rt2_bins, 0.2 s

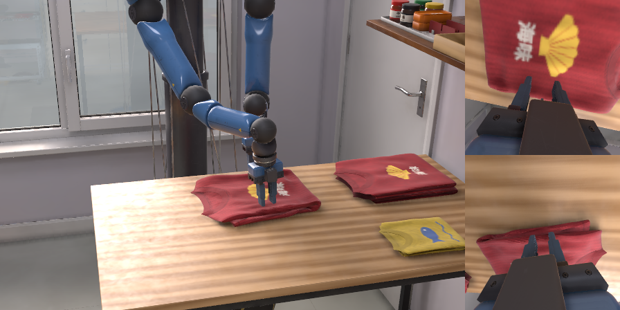R 657 -48 72, 4 7 -100, -5 -100 -7, 26. L 434 43 63, 11 4 -99, -16 -98 -6, 44. Base. Camera 2157 -888 944, -83 40 -39, 43 90 1

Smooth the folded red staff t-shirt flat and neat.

0 133 97 123 121 132 131 186 126 111 122 124 128 128 136 128 128 128
